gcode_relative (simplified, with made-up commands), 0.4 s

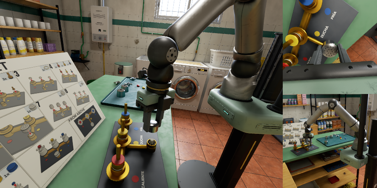R 515 301 955, 0 -1 -100, -82 -57 1, 39. Base. Camera 578 654 1210, -5 -92 -39, -100 2 8

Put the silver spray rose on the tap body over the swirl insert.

G91 G1 X-0.6 Y23.7 Z-20.2 A0.5 B-0.1 C13.9 S28.7
